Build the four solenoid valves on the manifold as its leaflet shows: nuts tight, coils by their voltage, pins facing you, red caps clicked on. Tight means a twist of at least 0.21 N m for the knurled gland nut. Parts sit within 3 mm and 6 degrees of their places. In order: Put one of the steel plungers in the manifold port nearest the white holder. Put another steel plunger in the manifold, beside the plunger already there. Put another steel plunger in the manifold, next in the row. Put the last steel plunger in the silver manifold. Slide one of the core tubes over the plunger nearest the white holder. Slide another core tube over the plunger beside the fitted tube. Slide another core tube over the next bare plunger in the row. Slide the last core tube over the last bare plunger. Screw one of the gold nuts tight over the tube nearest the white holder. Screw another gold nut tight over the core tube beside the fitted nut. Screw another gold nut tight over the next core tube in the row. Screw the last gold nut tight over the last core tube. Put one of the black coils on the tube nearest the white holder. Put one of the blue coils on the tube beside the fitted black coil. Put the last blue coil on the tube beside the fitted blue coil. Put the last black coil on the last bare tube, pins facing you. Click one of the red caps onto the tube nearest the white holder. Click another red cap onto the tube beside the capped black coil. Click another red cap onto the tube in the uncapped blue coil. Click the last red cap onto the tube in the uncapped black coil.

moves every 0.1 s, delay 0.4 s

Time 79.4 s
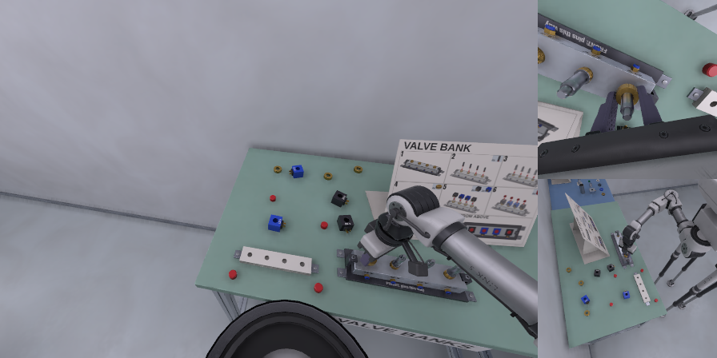C546 R566642312500600500406500465031e591571225

R500500500500560500500
R501500500500560500500
R501500500500560500500
R501500500500561500500
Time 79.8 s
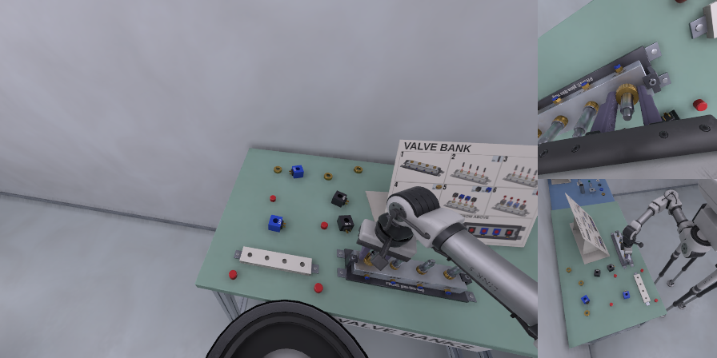C546 R567643311500600500414500551031e591572225

R501500500500561500500e500501499
R501500500500560500500
R500500500500560500500
R500500500500557500500
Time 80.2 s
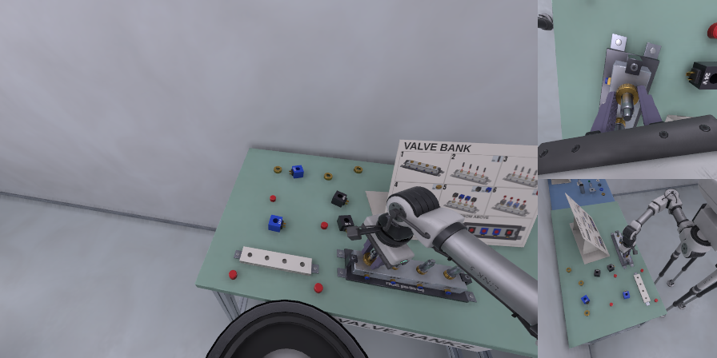C546 R567643311500600500484500599031e591570225

R500500500500536500500
R501500500500514500500
hold
hold
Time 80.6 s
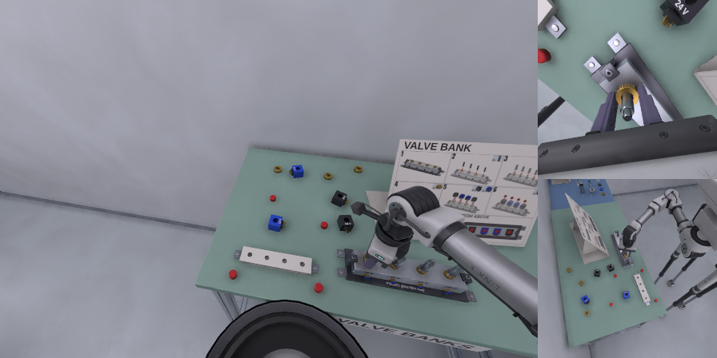C546 R566642311500600500566500575031e591570225

R500500500500500500510
R500500500500500500509
hold
hold
R500500500500496500500
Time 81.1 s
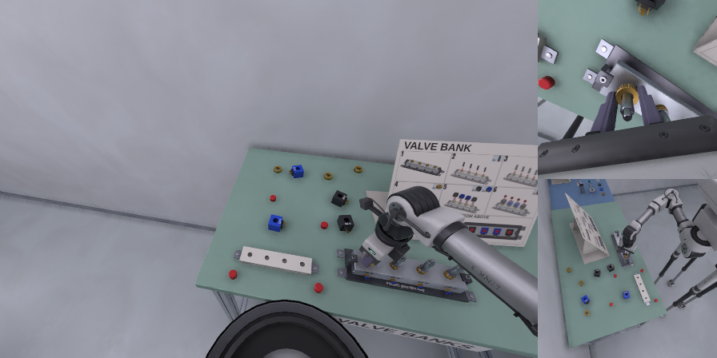C546 R567642311500600500581500559031e591569225

R500500500500476500500
R500499500500454500500
R500499500500444500500e500503500
R500499500500442500500
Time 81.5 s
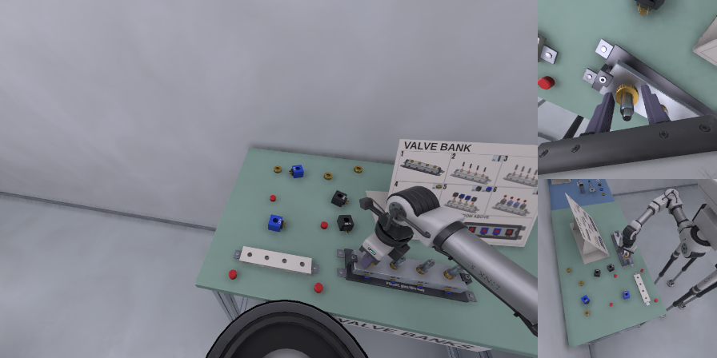C546 R567642311500600500581500558041e591569225

R500500500500442500500
R500500500500442500500
R500500500500441500500
R500500500500441500500e500503501
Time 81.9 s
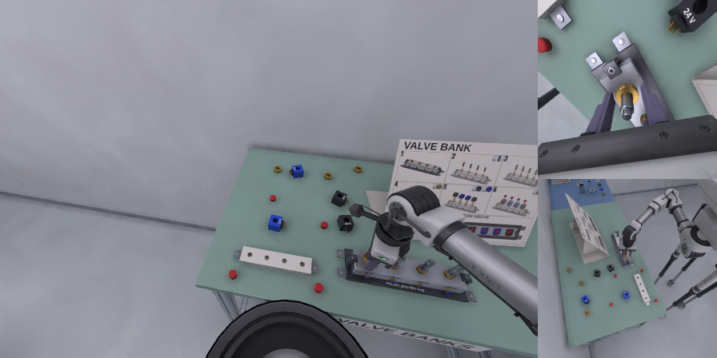C546 R567642311500600500539500592040e591569225

R500500500500442500500
R500500501500442500500
R500500500500442500500
R500500500500442500500e500503500
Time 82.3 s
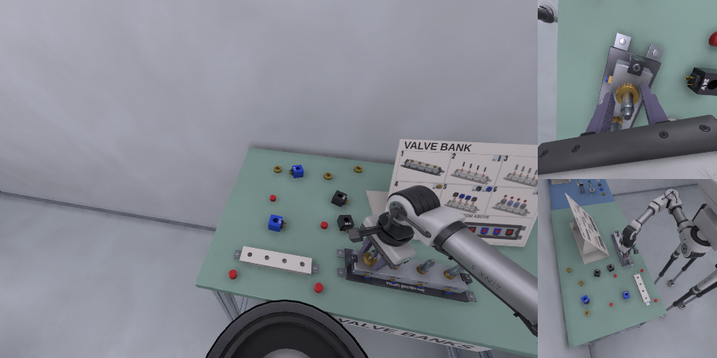C546 R567642311500600500455500589040e591570225

R500500500500442500500
R500500500500441500500
R500500500500441500500
R500500500500442500500
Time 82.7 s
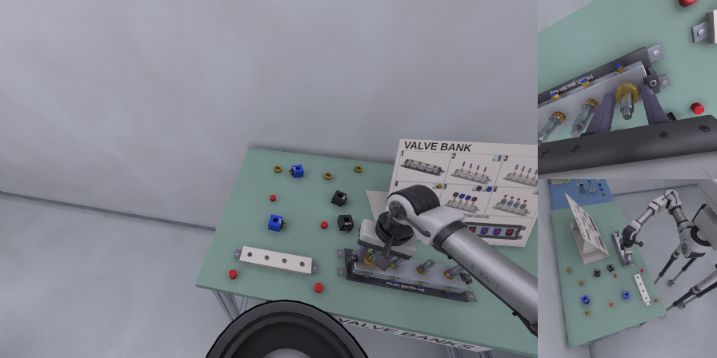C546 R566642311500600500403500525040e591570226

R500500500500442500500
R500500500500442500500e500503500
R500500500500442500500
R500500500500441500500
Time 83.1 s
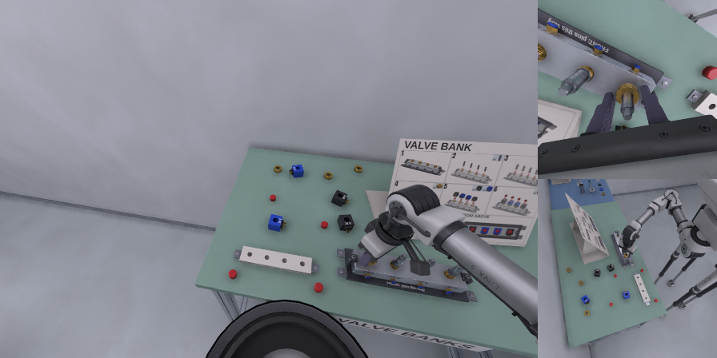C546 R566642311500600500418500443040e591571225

R500500500500441500500
R500500500499446500480
R500500500499466500500
R500500500500487500500
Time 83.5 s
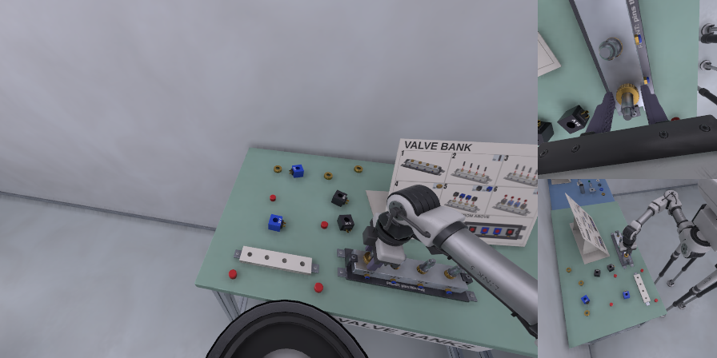C546 R566642311500600500489500401040e591571225

hold
hold
hold
R500500500500504500500
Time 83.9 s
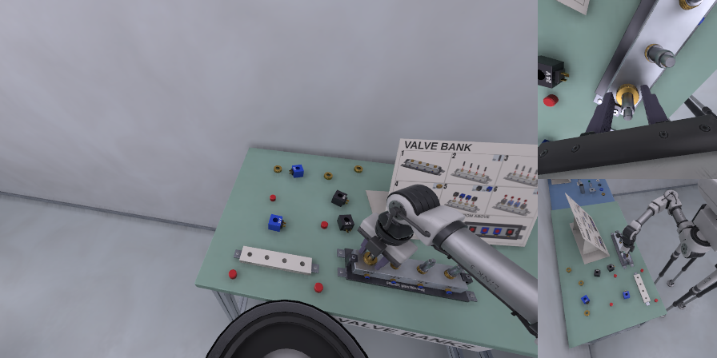C546 R566642311500600500557499418040e591571226

R500500500500524500500e500503500
R500500500500545500500
R500500500500556500500
R500500500500558500500
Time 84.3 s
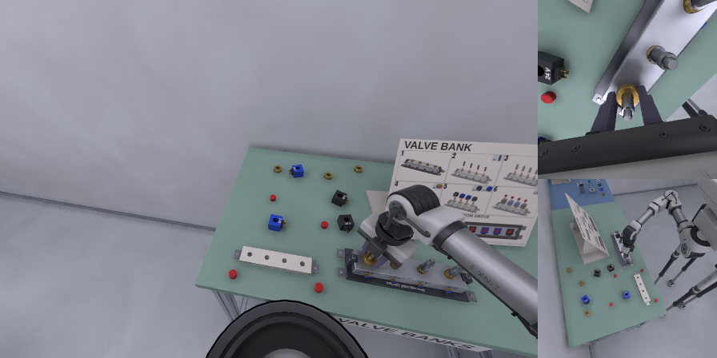C546 R566642311500600500559500419031e591571225

R500500500500558500500e501502498
R500500500500558500500
R500500500500558500500
R500500500500558500500
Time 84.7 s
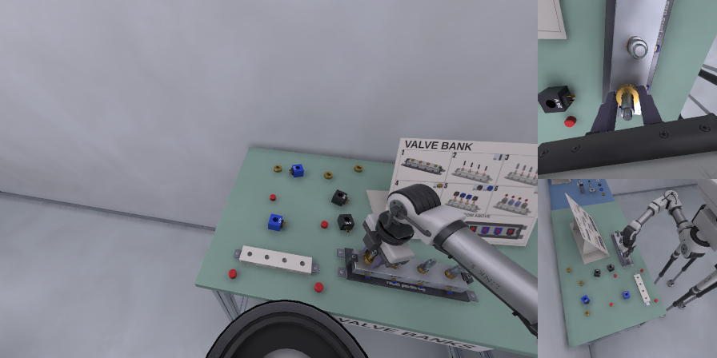C546 R567641311500600500508499400031e591571225

R500500501500559500500
R500500501500559499500
R500500501500558499500
R500500501500558500500e500502499
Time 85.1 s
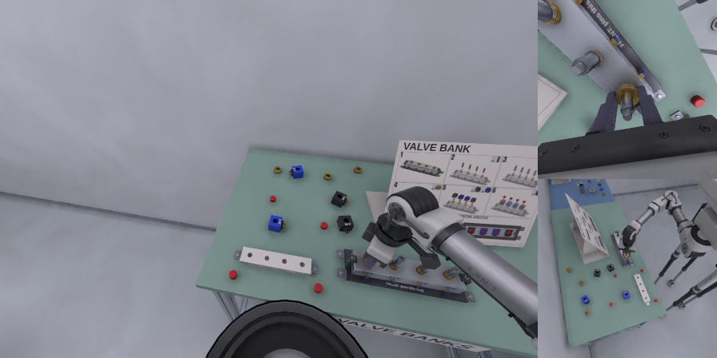C546 R567643311500600500430500428031e591572226

R500500501501558499500
R501500501500558499500
R501500501500558500500
R501500501500559500500
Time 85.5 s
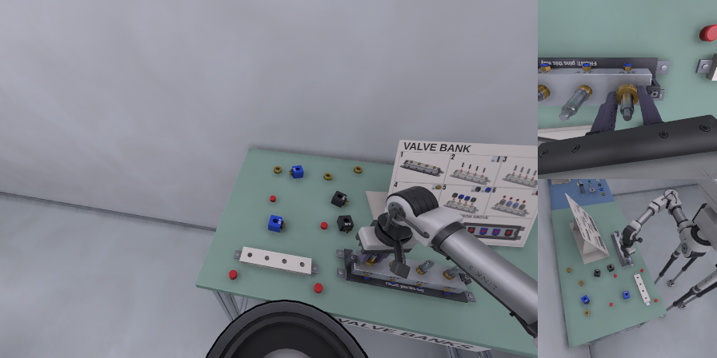C546 R566643311500600499400500506031e591571226

R501500501500559499500e500499501
R501500500500558499500
R501500500500558499500
R501500500500558500500e500500501
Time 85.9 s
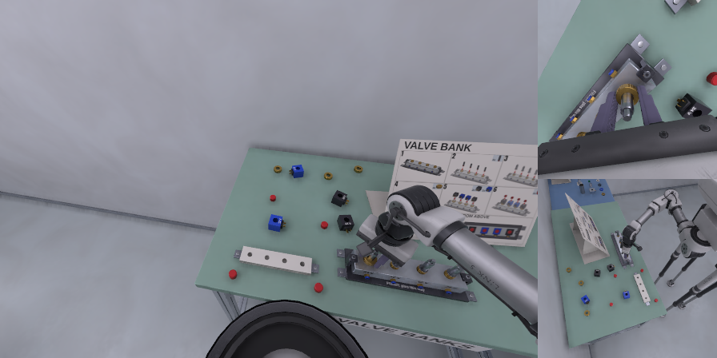C546 R566642311500600500438500579031e591570226

R501500500500558500500
R501500500500555500500
R501500500500535500500
R501500500500513500500
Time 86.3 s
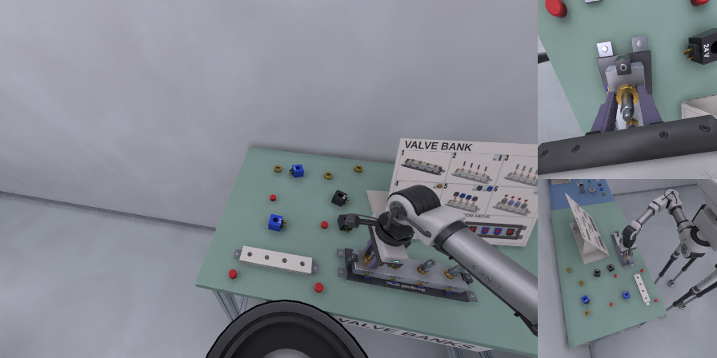C546 R566642311500600500519500598031e591569225

hold
hold
R501500500500500500510
R501500500500500500509
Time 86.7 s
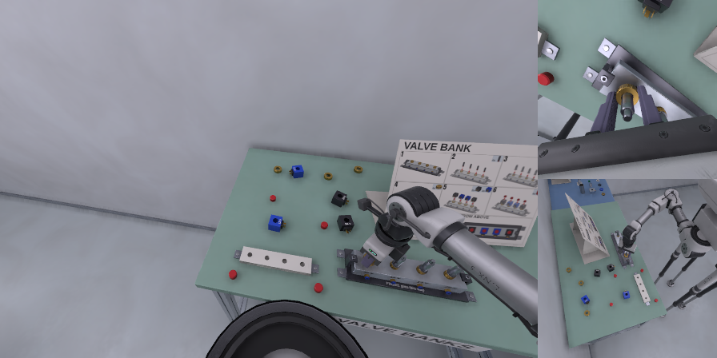C546 R566642311500600500579500561031e591570225

hold
hold
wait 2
R499500500500496500500
R499499500500476500500
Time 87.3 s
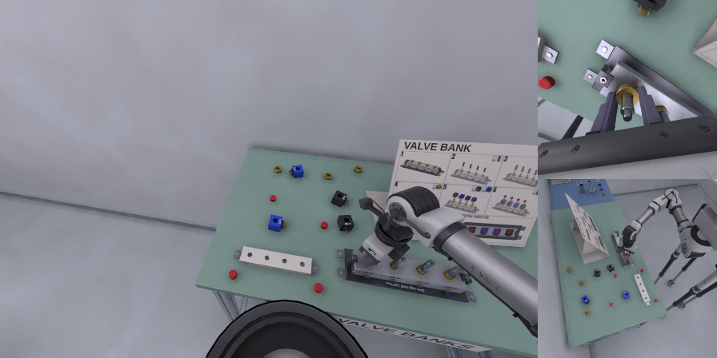C546 R566642311500600500581500559035e591570225

R500499500500454500500
R500499500500444499500e500503501
R500500500500442499500
R500500500500441500500
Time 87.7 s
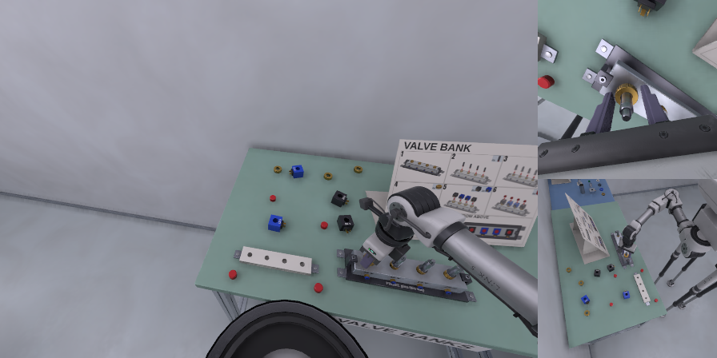C546 R567642311500600500579500561040e591570225

R500500500500441500500
R500500500500442500500
R500500500500442500500e500503501
R500500500500442500500
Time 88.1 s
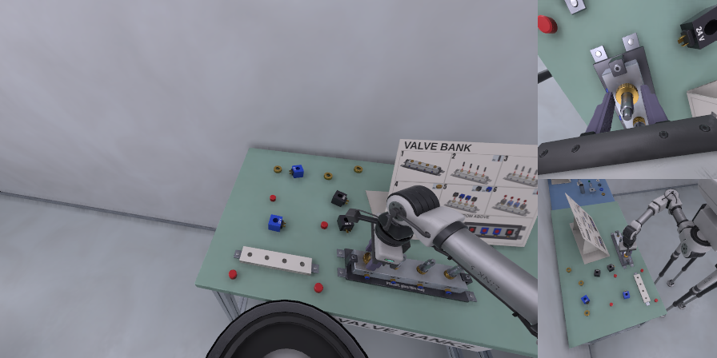C546 R566642311500600500517500599040e591570225

R500500500500442500500
R500500500500442500500
R500500500500441500500
R500500500500441500500e500503500
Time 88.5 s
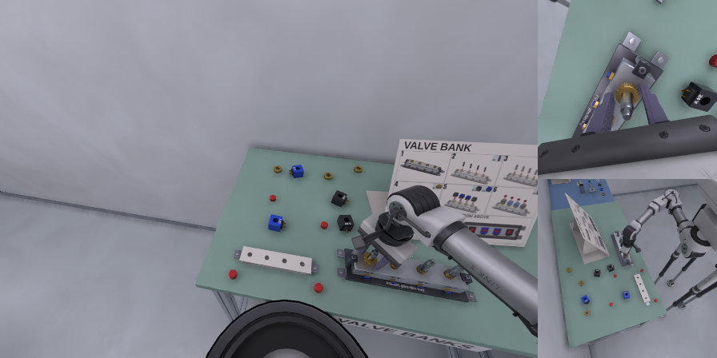C546 R566642311500600500437500577040e591570225

R500500500500442500500
R500500500500442500500
R500500500500442500500
R500500500500442500500
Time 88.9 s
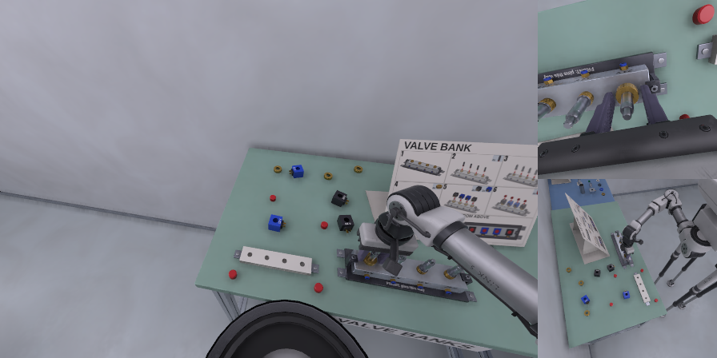C546 R566642311500600500400500503040e591571225

R500500500500442500500
R500500500500441500500e500503500
R500500500500441500500
R500500500500442500500
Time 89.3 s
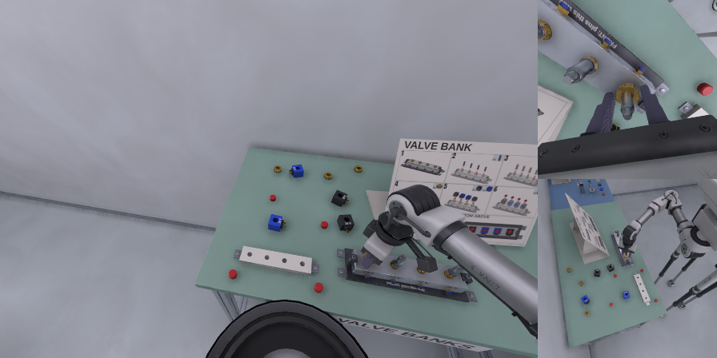C546 R566642311500600500432500426040e591571225

R500500500500446500480
R500500500500465500500
hold
hold
